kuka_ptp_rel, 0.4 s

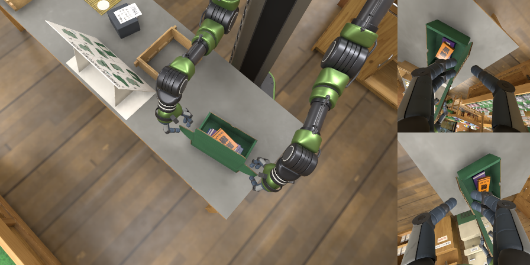R joints 22 5 102 2 -75 -149, 529 -342 215, 7 36 -93, -70 68 21, 26, tips 0 -22 145, 12 21 146, -12 21 147. L joints -20 39 51 9 -59 -162, 668 -62 215, -25 -28 -93, 97 -13 -22, 26, tips 0 22 145, 12 -21 146, -12 -21 146. Torso joints 801. Base. Camera 831 -288 1167, -29 1 -96, -12 99 5

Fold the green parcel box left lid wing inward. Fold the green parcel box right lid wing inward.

R: PTP_REL {A1 -0.97, A2 -0.59, A3 -2.15, A4 -0.51, A5 2.77, A6 0.89}
R: GRIP(12.2)
R: SET_thumb({thumb_x 0.0, thumb_y 4.4, thumb_z 0.0})
R: SET_index({index_x 0.0, index_y -5.0, index_z 0.0})
R: SET_middle({middle_x 0.0, middle_y -5.1, middle_z 0.0})
L: PTP_REL {A1 -0.57, A2 0.01, A3 -2.91, A4 -0.05, A5 2.95, A6 0.14}
L: GRIP(12.8)
L: SET_thumb({thumb_x 0.0, thumb_y -5.4, thumb_z 0.0})
L: SET_index({index_x 0.0, index_y 4.0, index_z 0.0})
L: SET_middle({middle_x 0.0, middle_y 3.9, middle_z 0.0})
